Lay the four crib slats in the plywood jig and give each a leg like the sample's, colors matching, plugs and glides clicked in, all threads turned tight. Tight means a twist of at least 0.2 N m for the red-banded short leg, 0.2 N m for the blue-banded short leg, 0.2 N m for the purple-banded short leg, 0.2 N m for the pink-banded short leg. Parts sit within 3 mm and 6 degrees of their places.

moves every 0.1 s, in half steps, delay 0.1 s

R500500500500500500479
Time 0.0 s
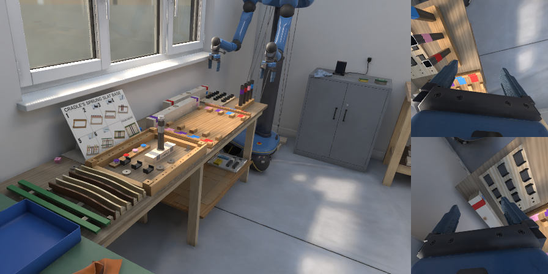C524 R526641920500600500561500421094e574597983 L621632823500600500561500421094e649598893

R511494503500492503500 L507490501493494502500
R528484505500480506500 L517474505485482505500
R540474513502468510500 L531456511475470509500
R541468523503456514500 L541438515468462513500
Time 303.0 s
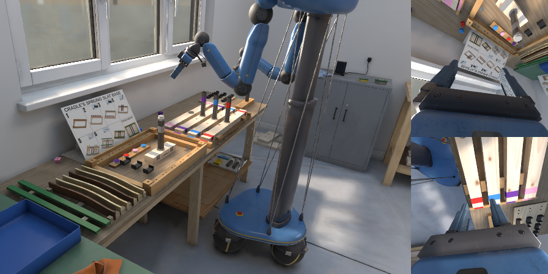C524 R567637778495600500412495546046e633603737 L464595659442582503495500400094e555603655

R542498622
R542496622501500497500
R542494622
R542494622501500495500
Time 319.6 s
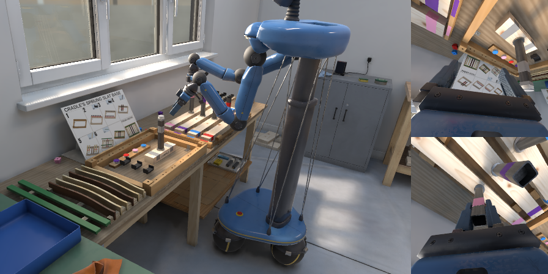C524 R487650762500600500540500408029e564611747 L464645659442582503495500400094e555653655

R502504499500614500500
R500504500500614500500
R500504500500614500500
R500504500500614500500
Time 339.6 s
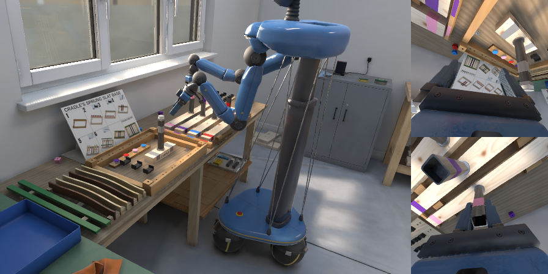C524 R487652762500600500415500448029e564611747 L464645659442582503495500400094e555653655

R500500500500612500500
R500500500500612500500
R500500500500612500500
R500500500500612500500
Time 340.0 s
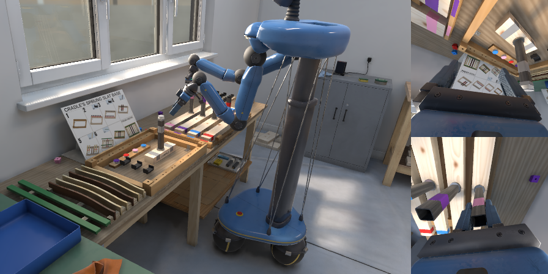C524 R487652762500600500402500520029e564611747 L464645659442582503495500400094e555653655

R500500500500612500500
R500500500500612500500
R500500500500612500500
R500500500500586500514
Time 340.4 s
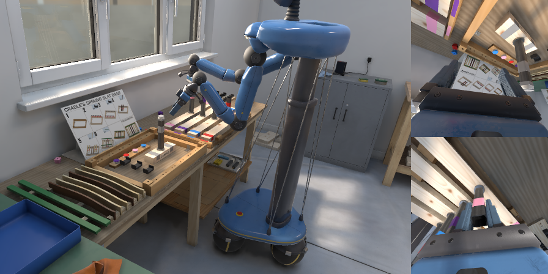C524 R487652762500600500461500592029e564611747 L464645659442582503495500400094e555653655

R500500500500540500500
R500500500500510500500
hold
hold
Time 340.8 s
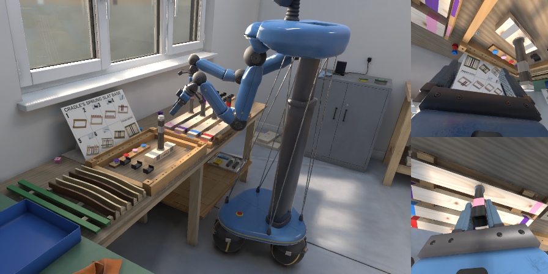C524 R487652762500600500499500600038e564611747 L464645659442582503495500400094e555653655

hold
R502500499500474500500
R502500499500430500500
R500500500500398500500
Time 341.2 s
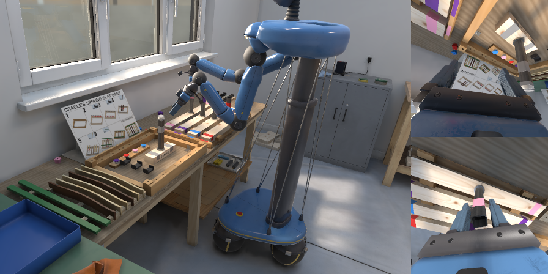C524 R487652762500600500491500600043e564611747 L464645659442582503495500400094e555653655

R500498500500388500500
R500498500500388500500
R500500500500388500500
R500500500500388500500
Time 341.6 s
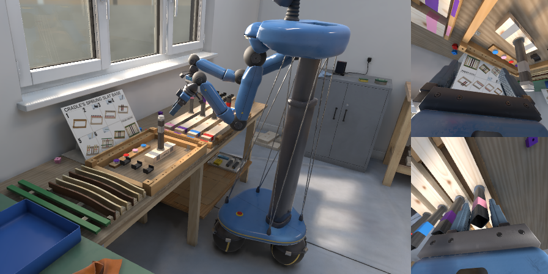C524 R487652762500600500421500562043e564611747 L464645659442582503495500400094e555653655

R501500502500390500500
R500500500500388500500
R502498499500388500500
R502498499500388500500
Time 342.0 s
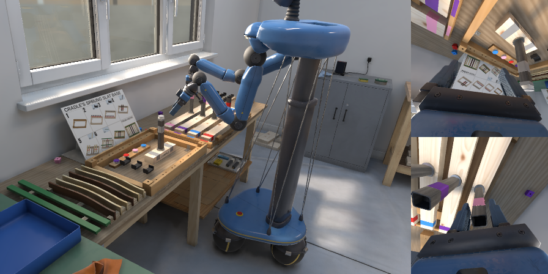C524 R487653762500600500402500481043e564611747 L464645659442582503495500400094e555653655

R500500500500388500500
R500500500500390500500
R500498500500388500500
R500498500500388500500
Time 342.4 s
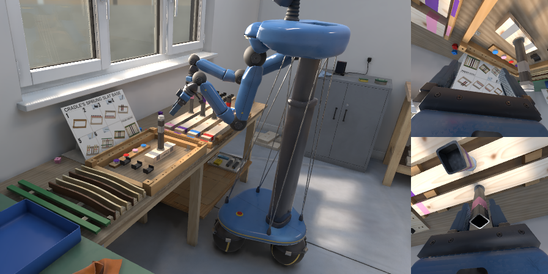C524 R487652762500600500450500414043e564611747 L464645659442582503495500400094e555653655

R500500500500388500500
R500500500500388500500
R500500500500388500500
R502500499500388500500
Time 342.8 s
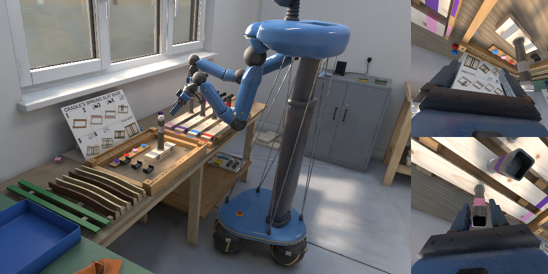C524 R487652762500600500522500403043e564611747 L464645659442582503495500400094e555653655

R502500499500388500500
R500498500500388500500
R500498500500390500500
R500500500500414500500
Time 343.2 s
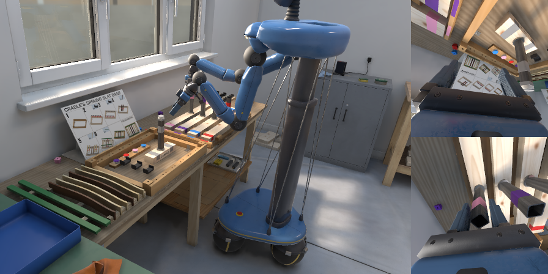C524 R487652762500600499593500463043e564611747 L464645659442582503495500400094e555653655

R502500499500458500500
hold
hold
hold
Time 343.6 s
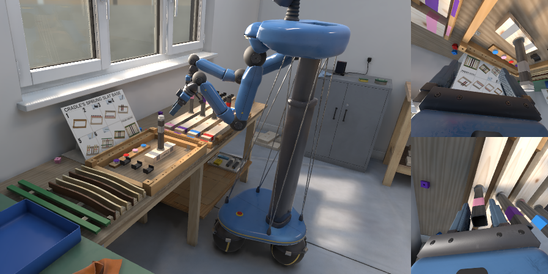C524 R487652761501600500600500502043e564611747 L464645659442582503495500400094e555653655

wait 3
R500500500501500502460
R500500500501500502460
R500500500500500500460
hold
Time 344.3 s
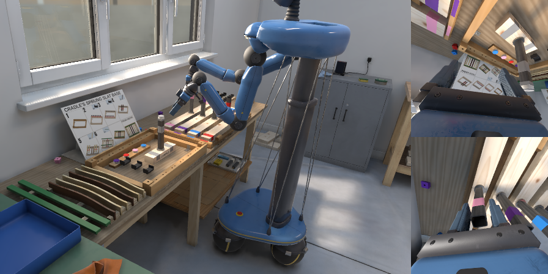C524 R487653761500600500600500501043e564611747 L464645659442582503495500400094e555653655

R501498502500500500462
hold
R500498500500526500500
R500498500500572500500
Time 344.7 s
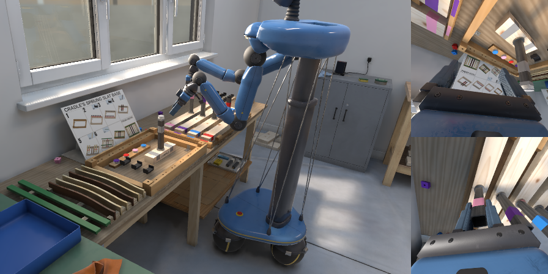C524 R487653762500600500600500499029e564611747 L464645659442582503495500400094e555653655

R500498500500602500500
R500500500500610500500
R500500500500612500500
R501500502500612500500
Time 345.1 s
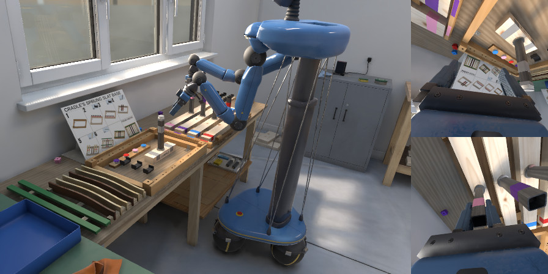C524 R487653762500600500572500430029e564611747 L464645659442582503495500400094e555653655

R501500502500612500500
R500500500500612500500
R500500500500612500500
R500500500500612500500
